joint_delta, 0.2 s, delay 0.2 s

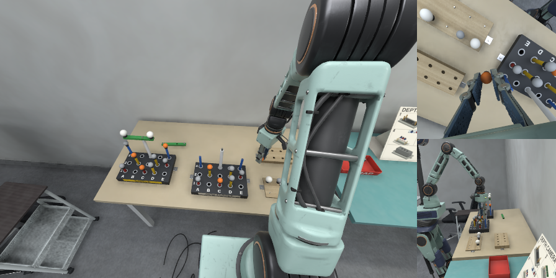R joints 0 27 -12 118 9 36 -62, 446 -74 160, -1 0 -100, -70 72 0, 22. Torso joints 423. Base. Camera -1 141 758, 67 5 -74, 7 -100 0

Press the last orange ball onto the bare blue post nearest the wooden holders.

R418497512489494513599478 B500500500
